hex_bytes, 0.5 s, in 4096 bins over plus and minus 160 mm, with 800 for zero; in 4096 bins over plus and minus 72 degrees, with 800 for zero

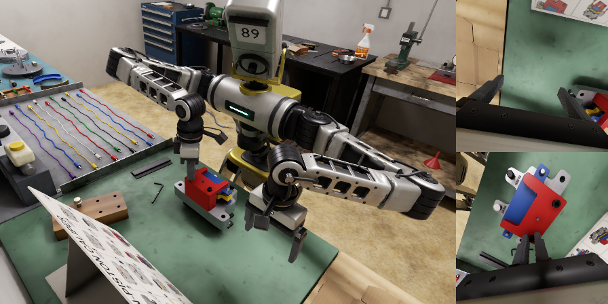R -75 521 654, 0 100 0, 4 0 -100, 12. L 125 516 425, 1 100 0, -73 0 68, 110. Base. Camera 664, 3 56 83, 100 -6 0

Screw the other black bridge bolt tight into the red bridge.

8028027F78047F5E78F08800800800800800800000800800800
